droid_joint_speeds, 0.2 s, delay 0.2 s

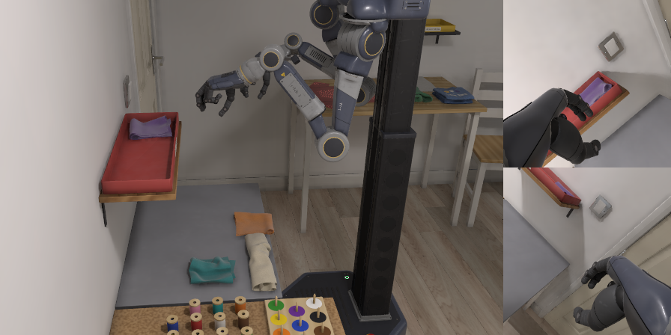R joints 27 -24 8 138 41 -76 -45, 336 -230 323, 25 6 -97, 93 25 26, 40, tips 15 19 124, 24 74 125, 6 74 125, -10 41 66, -21 39 60. L joints 24 19 -30 124 10 -85 4, 492 153 410, 31 -5 -95, -94 16 -31, 40, tips 15 -19 124, 23 -74 126, 6 -74 125, -10 -40 66, -21 -39 59. Torso joints 759. Base. Camera 515 1616 942, -8 -89 -44, -100 9 0

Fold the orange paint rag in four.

[-0.01, 0.02, -0.01, -0.01, -0.02, 0.00, 0.02, 0.59, 0.000, 0.000, 0.000, 0.000, 0.000, 0.000, 0.000, 0.000, 0.000, 0.000, 0.000, 0.000, 0.000, 0.000, 0.000, 0.10, -1.15, 0.10, 0.13, -0.20, 0.90, -0.55, 0.60, 0.000, 0.000, 0.000, 0.000, 0.000, 0.000, 0.000, 0.000, 0.000, 0.000, 0.000, 0.000, 0.000, 0.000, 0.000, 0.000, 0.000, 0.000, 0.00]
